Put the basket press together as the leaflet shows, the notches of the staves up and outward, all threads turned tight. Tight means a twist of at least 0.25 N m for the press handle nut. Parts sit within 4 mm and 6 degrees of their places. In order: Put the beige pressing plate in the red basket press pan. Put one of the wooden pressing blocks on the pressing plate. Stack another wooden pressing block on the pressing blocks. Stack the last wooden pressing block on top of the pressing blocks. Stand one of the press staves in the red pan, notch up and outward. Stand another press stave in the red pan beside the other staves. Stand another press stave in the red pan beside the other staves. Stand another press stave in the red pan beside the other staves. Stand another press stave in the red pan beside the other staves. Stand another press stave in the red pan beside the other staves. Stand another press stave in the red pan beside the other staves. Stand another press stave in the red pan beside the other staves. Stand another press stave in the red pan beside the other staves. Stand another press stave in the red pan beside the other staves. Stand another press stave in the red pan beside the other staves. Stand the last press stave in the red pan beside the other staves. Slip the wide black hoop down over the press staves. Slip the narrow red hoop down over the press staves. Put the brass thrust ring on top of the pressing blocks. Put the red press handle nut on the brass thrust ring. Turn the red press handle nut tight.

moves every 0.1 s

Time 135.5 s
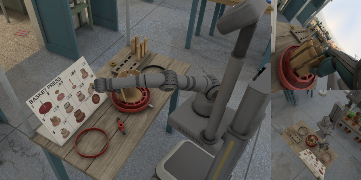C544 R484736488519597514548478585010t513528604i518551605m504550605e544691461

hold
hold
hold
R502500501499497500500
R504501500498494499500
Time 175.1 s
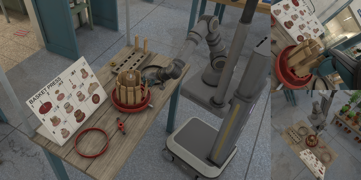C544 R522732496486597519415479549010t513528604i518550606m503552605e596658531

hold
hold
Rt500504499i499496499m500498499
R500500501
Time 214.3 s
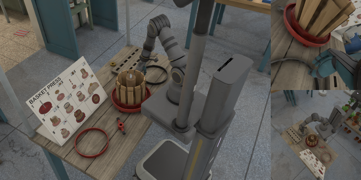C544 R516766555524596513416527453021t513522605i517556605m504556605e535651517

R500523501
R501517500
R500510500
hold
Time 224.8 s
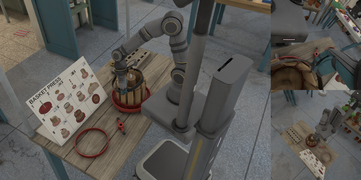C544 R492733486512594531491532406000t512536602i518546604m503547604e545632487

R501507501507498502500m501487494
R501507501507497503500
R501505501m502489495
R501502500504498502500
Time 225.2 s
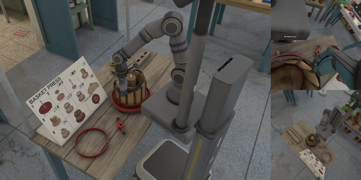C544 R492736486509593537493537408000t513536602i518546604m502547605e545632486

R500500501502499501500
R501499501m501487493
hold
hold
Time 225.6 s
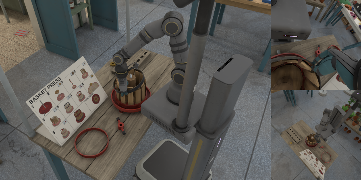C544 R492736486508592538493538408000t513536602i518546604m501546604e546632486

Rm503491495
hold
hold
Ri499487494m502488493
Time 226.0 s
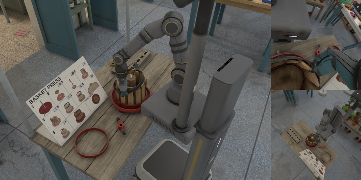C544 R492736486508592538493538408000t513536602i518546604m503547604e546632486

hold
R500498501
R500494501i498489495
R500489501502500500500
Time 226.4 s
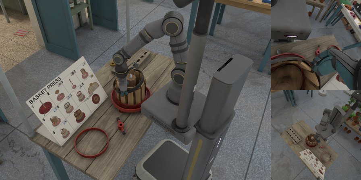C544 R492736487508592537493538408000t513536602i519546604m503547604e546632486

R500485500
R500485500503500499500
R500488500
hold
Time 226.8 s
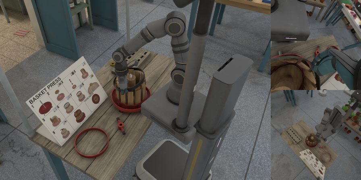C544 R492731486509592539494540408000t514536602i519547604m503547604e548631484

hold
hold
Ri498487494
hold
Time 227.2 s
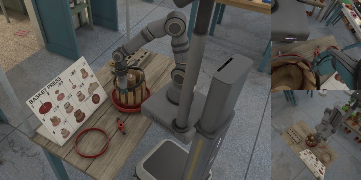C544 R492731486509591539494540409000t514536602i520546604m503547604e548631484

hold
hold
Ri496489495m501487493
hold
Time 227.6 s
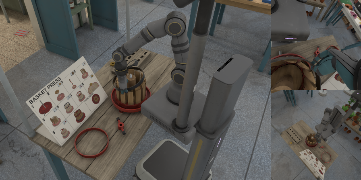C544 R492731486509592539494540409000t513536602i518547604m501546604e548631484

hold
Ri500485493m503490495
hold
hold
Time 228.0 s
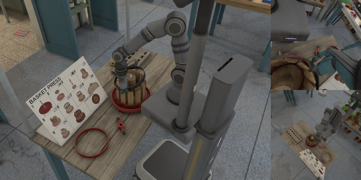C544 R492731486509592539493540409000t516536602i523546604m501545603e548631484

Rt501530481i494488495m503492496
Rt502530480i493492496m504488494
Ri493489495
Rt503529481i496487494m501486492
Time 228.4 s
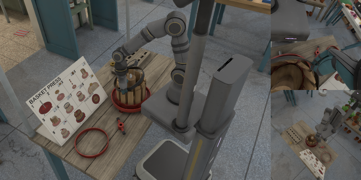C544 R492731486509592539494540409000t514536602i517547604m507548605e548631484

hold
Ri499486494m497484491
hold
hold
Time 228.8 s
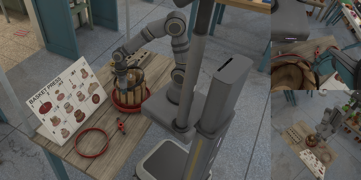C544 R492731486509592539494540409000t514536602i515546604m506547604e548631484

hold
hold
hold
hold
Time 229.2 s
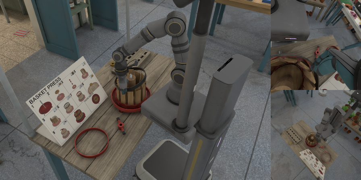C544 R492731486509592539494540409000t514536603i515546604m505547604e548631484

hold
R501490501
R501481501500500499500
R501471503498499498500
R501467505495497496500
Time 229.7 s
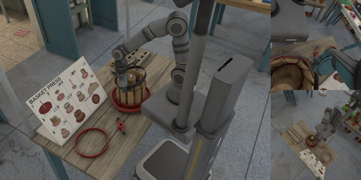C544 R492727486509592539494539408000t514535603i515546604m505547604e550630483

R501465508491493493500
R501465510488490489500
R501466512486488487500t502530481i502486493m499486492
R501467512485487485500
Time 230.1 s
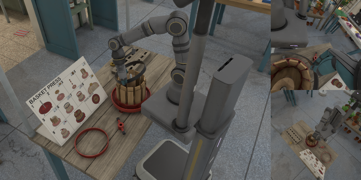C544 R493716489515595528505528404000t514536603i514546604m505546604e549630485

R501468512486487484500
R501468512487486483500i502485493m501488494
R501469512488486483500
R501472510490487484500i500487494m502489495
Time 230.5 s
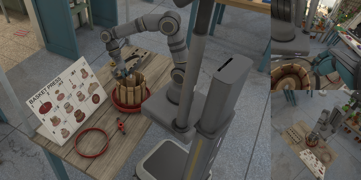C544 R494706492529594516523510403000t513535603i522544603m502546604e542634491

R501480507493491489500t503530480i496494497m502489494
Ri497497498m501485491
R501496502499498498500t508529481i500492496m499482489
Ri499494497m499480488
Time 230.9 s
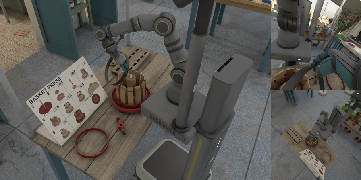C544 R494701493537592513531501405000t505538601i518542602m504551605e538636494

Rt512527483i499497499
Rt513527483i499498500m502481490
Rt514528482i499495498m502482490
hold
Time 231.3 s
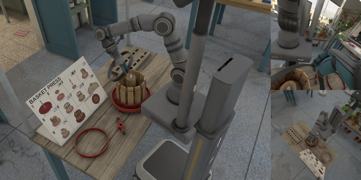C544 R494701493537592513532500405000t507537601i518544603m502549605e538636494

Ri499491496m503484491
hold
hold
Rt512529481i500489495m504486493
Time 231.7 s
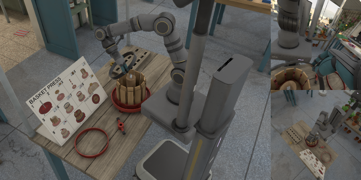C544 R494701493537592513532500405000t508536602i517545604m500548604e538636494

hold
R500493501
R501482501
R504476507500504501500m502485492
